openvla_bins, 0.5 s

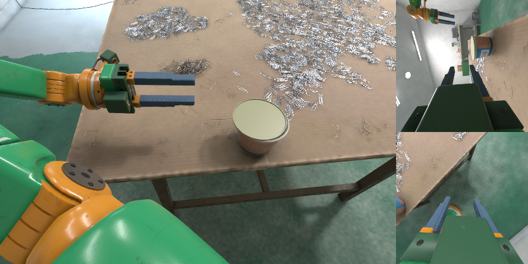R 377 51 241, 19 41 89, 72 56 -41, 57. L -18 -73 374, 100 0 3, -3 60 80, 36. Camera 379, 0 -59 -81

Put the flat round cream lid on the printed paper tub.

done
